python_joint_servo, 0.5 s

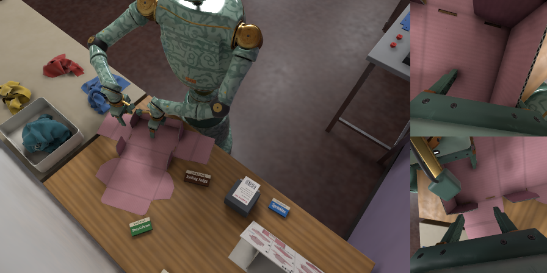R joints 58 44 -66 103 101 -106 -12, 447 -203 111, 0 11 -99, 99 15 1, 66. L joints 58 2 -87 78 79 -88 22, 390 -84 16, 3 -17 -99, -99 -15 -1, 93. Torso joints 377. Base. Camera 1014 504 1334, -45 -22 -86, -44 90 0
right.servo_j([1.015, 0.765, -1.156, 1.790, 1.769, -1.846, -0.217])
right.gripper.move(0.066)
left.servo_j([1.008, 0.034, -1.525, 1.369, 1.384, -1.539, 0.382])
left.gripper.move(0.093)
torso.move(0.377)
base.move(0.000, 0.000, 0.000)

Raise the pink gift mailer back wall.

right.servo_j([1.120, 0.517, -1.107, 1.319, 1.775, -1.894, -0.428])
right.gripper.move(0.097)
left.servo_j([0.997, 0.029, -1.516, 1.324, 1.393, -1.509, 0.324])
left.gripper.move(0.094)
torso.move(0.376)
